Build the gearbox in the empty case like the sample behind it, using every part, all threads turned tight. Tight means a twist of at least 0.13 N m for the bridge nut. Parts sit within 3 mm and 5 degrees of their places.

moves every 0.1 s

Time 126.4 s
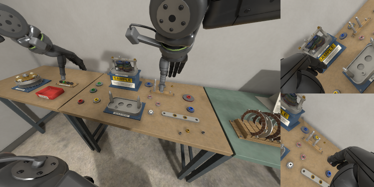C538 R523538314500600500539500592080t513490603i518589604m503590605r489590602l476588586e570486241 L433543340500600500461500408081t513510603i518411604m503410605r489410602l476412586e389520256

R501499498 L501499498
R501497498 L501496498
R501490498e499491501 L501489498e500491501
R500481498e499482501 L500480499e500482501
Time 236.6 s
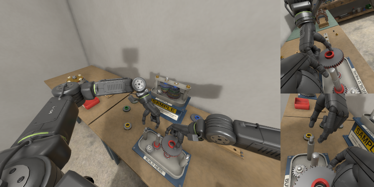C538 R537606298464590474470515594036t512506605i512572605m505538552r492535547l481535542e621550245 L515600314485592464408500540032t513492605i513431605m505463562r492466555l482468550e430561322

hold
hold
hold
R499504498
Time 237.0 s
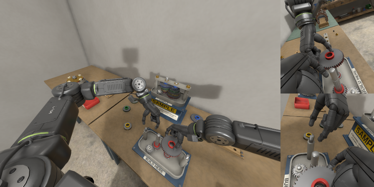C538 R537607298464590475470515594036t512506605i512572605m505538552r492536547l482535542e621551245 L515600314485592464408500540032t513492605i513431605m505463562r492466555l482468550e430561322

R500511499
R500519499
R500523499
R500526498
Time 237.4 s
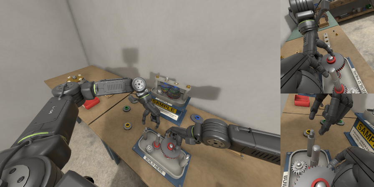C538 R537613298464590474470515594036t512506605i512572605m505538552r492536547l482535542e621555246 L515600314485592464408500540032t513492605i513431605m505463562r492466555l482468550e430561322

R501526498
R501526498e498512503
R500526498
R500523498
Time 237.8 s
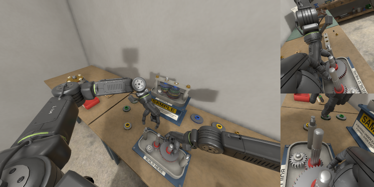C538 R537623298464590474470515594036t512506605i512572605m505538552r492536547l482535542e621560247 L515599314485592464408500540032t513492605i513431605m505463562r492466555l482468550e430561322

R500520499
R500513499
R499508499
hold
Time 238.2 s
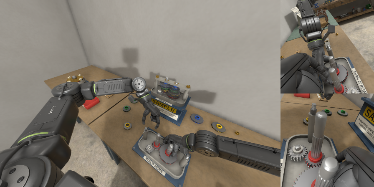C538 R537630298464590474470515594036t512506605i512572605m505538552r492536547l482535542e620564247 L515599314485592464408500540032t513492605i513431605m505463562r492466555l482468550e430561322

hold
R500499499
hold
hold
R499500499t502515499i502484499 L494498504t499503500i500496500
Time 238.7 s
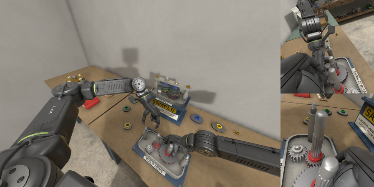C538 R537630298464590474470515594037t513506605i512571605m505538552r492536547l482535542e620564248 L515599314485592464408500540032t513492605i513431605m505463562r492466555l482468550e430561323

R499499499t500505500i500495500 L486497511500499500500t499507500i500492500
Rt500499500i500501500 L473499523500498500500e484493494
R499497499t500499500i500501500 L461504534500497500500e478490491
R499492499t500498500i500502500 L452515541500496500500e475488489
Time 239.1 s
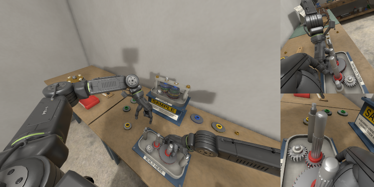C538 R537630298464590474470515594040t513503605i512573605m505538552r492536547l482535542e620564248 L505600324486592464407500537042t512498605i513423605m505463562r492466555l482468550e424560320

R500485499t500498500i500502500 L449528544500496500500e480499490
R500478499t500496500i500505500m500499502r500499501l500499501 L452542542500496500500e486508492
R501474499t500498500m500499505l501498502 L458551537500496501500
R506473501500501499500m500498506r500498505l501498504 L466553530501496501500
